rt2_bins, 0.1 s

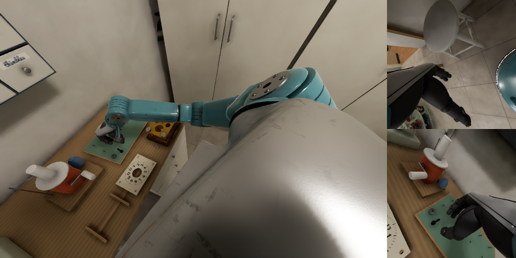R 541 -95 856, -1 1 -100, 86 51 0, 35, tips 15 22 124, 23 71 126, 7 72 125. L 103 306 611, -63 -10 -77, -52 -69 51, 96, tips 15 12 123, 21 -106 124, 4 -106 125. Base. Camera 104 -59 1362, 31 -46 -83, -83 -56 0

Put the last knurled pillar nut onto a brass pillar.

0 131 140 120 127 128 127 163 128 128 128 128 128 128 128 128 128 128 128 128 128 128 128 0 128 128 128 128 128 128 128 128 128 128 128 128
